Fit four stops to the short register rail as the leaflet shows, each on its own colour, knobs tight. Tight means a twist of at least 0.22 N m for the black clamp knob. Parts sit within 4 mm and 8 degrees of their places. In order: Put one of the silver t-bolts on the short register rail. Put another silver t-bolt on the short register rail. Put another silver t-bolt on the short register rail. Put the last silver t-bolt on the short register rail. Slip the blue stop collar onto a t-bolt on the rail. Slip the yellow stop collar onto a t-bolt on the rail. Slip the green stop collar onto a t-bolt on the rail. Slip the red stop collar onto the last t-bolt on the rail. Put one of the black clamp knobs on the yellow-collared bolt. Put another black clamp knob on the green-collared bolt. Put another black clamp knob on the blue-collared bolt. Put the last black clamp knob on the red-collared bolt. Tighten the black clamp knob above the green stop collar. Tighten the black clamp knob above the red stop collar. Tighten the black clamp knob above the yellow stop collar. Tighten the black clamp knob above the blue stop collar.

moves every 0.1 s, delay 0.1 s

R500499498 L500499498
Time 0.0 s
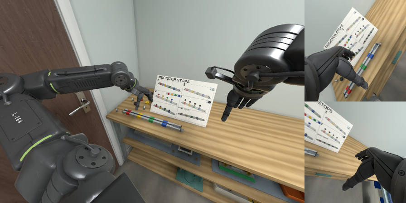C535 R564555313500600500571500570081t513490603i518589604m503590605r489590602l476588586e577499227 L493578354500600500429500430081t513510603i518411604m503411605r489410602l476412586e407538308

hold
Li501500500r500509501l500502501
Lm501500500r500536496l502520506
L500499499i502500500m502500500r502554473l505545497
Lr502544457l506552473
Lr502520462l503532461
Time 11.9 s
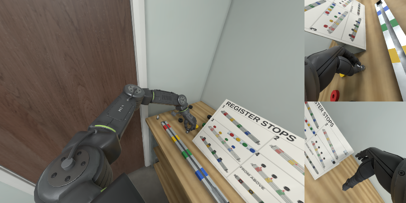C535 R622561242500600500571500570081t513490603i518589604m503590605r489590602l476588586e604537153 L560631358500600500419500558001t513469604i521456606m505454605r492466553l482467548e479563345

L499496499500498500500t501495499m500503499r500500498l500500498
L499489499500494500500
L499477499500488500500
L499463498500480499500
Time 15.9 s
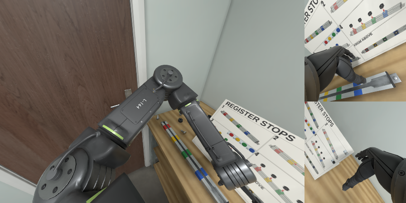C535 R622561243500600500571500570081t513490603i518589604m503590605r489590602l476588586e603537153 L572618292500600500420500439040t513496605i513423605m505464562r492467555l482467550e510538330

L482498548t500488500i500512500
L480498554500501500500t500487500i500512500
L479498557t500490500i500512500e451498521
L479498558t500493500i500505500e450501519
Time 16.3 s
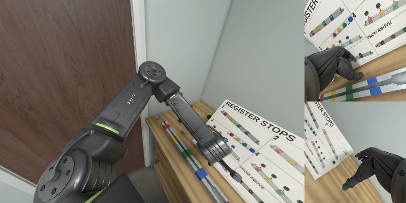C535 R622561242500600500571500570081t513490603i518589604m503590605r489590602l476588586e604537153 L567617309500600499420500440019t513482605i513438605m505464562r492467555l482467550e495537337

L480497559t500498500i500505500e448509518
L479498559e446518517
L479498559501501500500t500495498i501508498m500500498r500499498l500500499e449520513
L478498559t500498500i500501500m500499500r499500500l501500500e452520509
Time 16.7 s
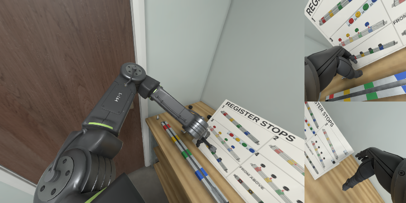C535 R622561242500600500571500570081t513490603i518589604m503590605r489590602l476588586e604538153 L561617327500600499420500440014t513480605i513442605m505464562r492467555l482467550e482540342

L479498559m500500501r500500501
L479498559t500502501m500500501r500500501l500500501
L480498558t500501500e468513501
L480498556500501500500e473511500
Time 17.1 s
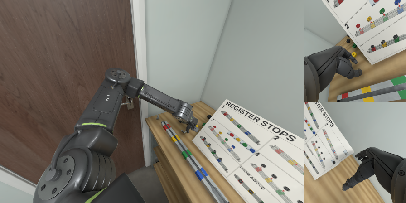C535 R622561242500600500571500570081t513490603i518589604m503590605r489590602l476588586e604537153 L554616349500600500419500441013t513478605i513443605m505464562r492466555l482467550e464546344

L482500549e481511500
L485501540e489507500
L490504527e494504500
L494506515
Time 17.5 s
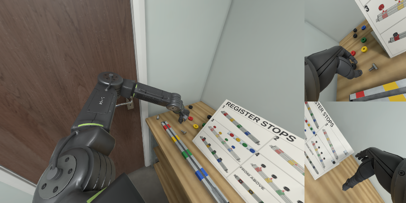C535 R622561242500600500571500570081t513490603i518589604m503590605r489590602l476588586e604538152 L549617363500600499418500442013t513478604i513443605m505464562r492466555l482467550e459549344

L497506506
L499504502
L499502500
hold
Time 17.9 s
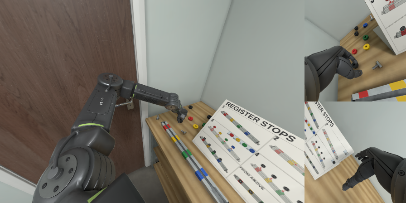C535 R622562242500600500571500570081t513490603i518589604m503590605r489590602l476588586e604538153 L548619366500600500419500442013t513478604i513443605m505464562r492466555l482467550e458549344

hold
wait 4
L499504499494501496500
L499510500487501491500
L498516500479501486500
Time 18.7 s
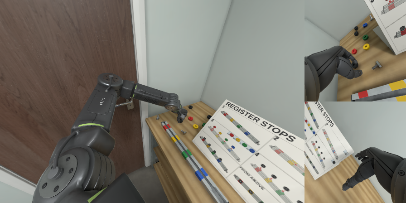C535 R622562242500600500571500570081t513490603i518589604m503590605r489590602l476588586e604538153 L548620366502600496418499442013t513478604i513443605m505464562r492466555l482467550e457551344

L498518501474500482500
L497520502472500480500
L498520502472499479500
L498519503475499481500
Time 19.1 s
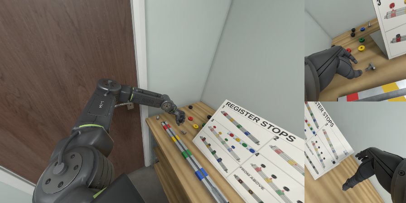C535 R622561242500600500571500570081t513490603i518589604m503590605r489590602l476588586e604538153 L548625365518594471417498444013t513478604i513443605m505464562r492466555l482467550e454557344

L498517501479499483500
L501517496486499488500
L505517491
L507516488
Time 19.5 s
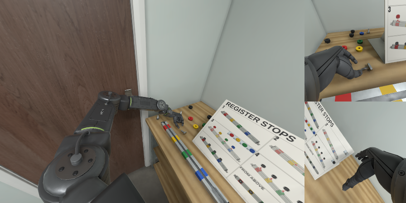C535 R622561242500600500571500570081t513490603i518589604m503590605r489590602l476588586e604538152 L549632364536578448418500443013t513478604i513443605m505464562r492466555l482467550e452572343

L507514488t500497500i500503500
L505510491t500495500i500505500
L503507494t500495500i500505500
Lt500496500i500506500
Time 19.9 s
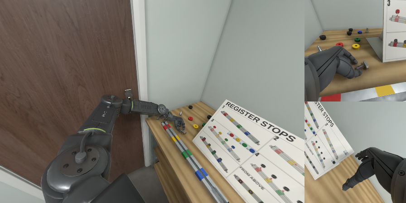C535 R622561242500600500571500570081t513490603i518589604m503590605r489590602l476588586e604538153 L551637361537576447418500443008t513475604i513446606m505464562r492466555l482467550e454574343

Lt499496500i500506500
Lt499496500i501506500
Lt499495500i501507500
Lt499495500i501507499
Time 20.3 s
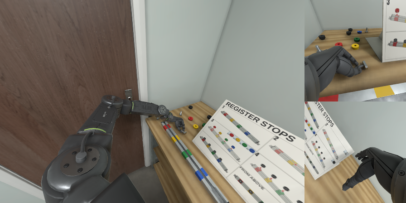C535 R622562243500600500571500570081t513490603i518589604m503590605r489590602l476588586e604538153 L552637361537576447418500443002t514472605i513451606m505464562r492466555l482467550e454574343

Lt499498499i500504498
Lt499494498i501508497m500500499r500500499l500500499
Lt499492497i501509496m500500497r500500497l501500498
L499498498
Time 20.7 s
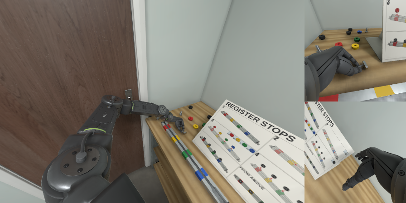C535 R622562243500600500571500570081t513490603i518589604m503590605r489590602l476588586e604538153 L552637361537576447418500443000t514471605i513453606m505464562r492466555l482467550e454574343

L499493498m500500497l501500498
L500485498502500502500m500500497r500500498l500500498
L501478497506500504500t500494498i501506498r500500498l500500498e500475504
L502477496513500509500t501495499i501505499m500500498e506460506
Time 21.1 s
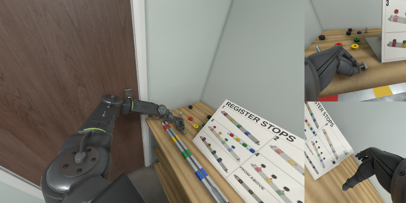C535 R622561242500600500571500570081t513490603i518589604m503590605r489590602l476588586e604538152 L552634360536578448418500443000t513470605i514454605m505463558r492466552l482467547e453570343

Re501501501 L502481495520500514500r500499499l500499499e514450506
L501485495526501519500t501494498e518453504
L501488496529501520500t500496499i501504499e516467502
L502490497530500521500t500496499i501505499r500499499e516482501
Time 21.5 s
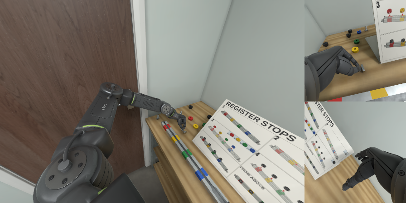C535 R622561242500600500571500570081t513490603i518589604m503590605r489590602l476588586e604538153 L552629359521592467418499443000t513467604i514457605m505463556r492466551l482466546e458555345

Re500498500 L503491498531499520500t500498501i500501500m500500506r500501505l500501504
L503492498531499520500t499497501
L504493498531500520500t500496500
L503496496531500521500t500496498i500505498
